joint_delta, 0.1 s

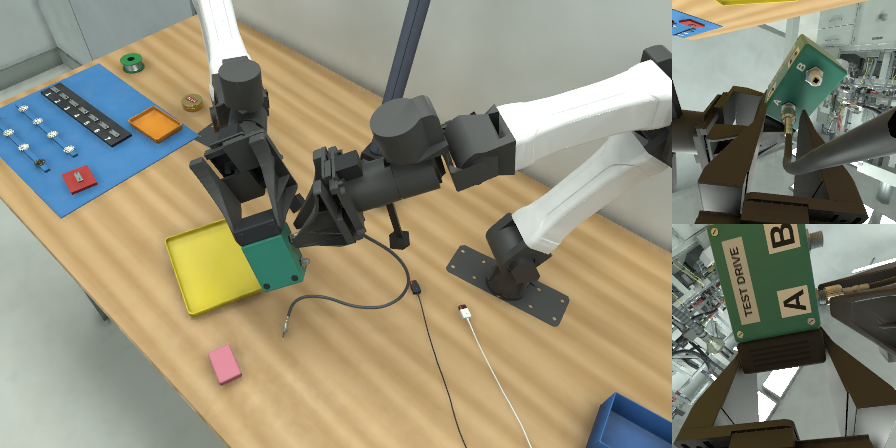R joints 53 -19 152 -44 105 22, 321 0 199, 78 62 3, -58 72 39, 60. L joints 47 -32 138 7 85 -7, 287 45 187, 57 -73 -38, 81 58 9, 32. Camera 621 315 719, -54 -35 -77, -56 83 2

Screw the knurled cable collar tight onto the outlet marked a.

R500500500500500500490 L448507499499452728500
